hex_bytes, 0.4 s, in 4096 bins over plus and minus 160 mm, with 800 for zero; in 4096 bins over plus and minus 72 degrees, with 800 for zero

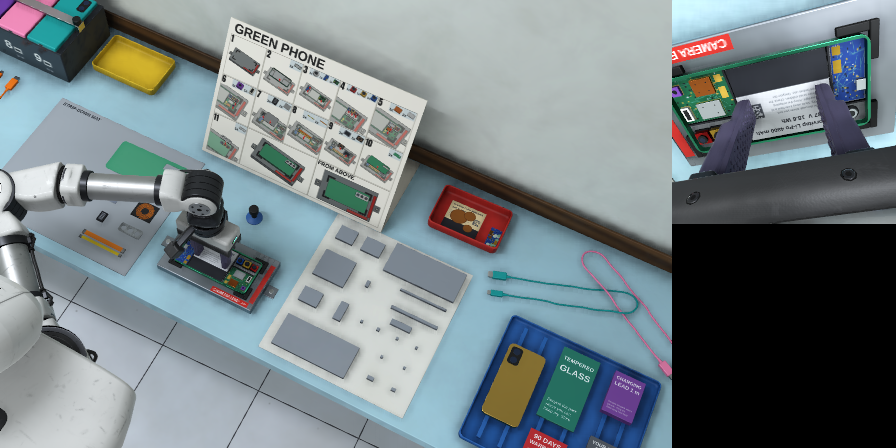R -178 1591 854, 0 100 -1, -89 0 46, 50. Base. Camera 1627, 3 86 50, 100 -4 0

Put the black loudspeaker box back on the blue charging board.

826A5572A8017FC64F8B4800800800
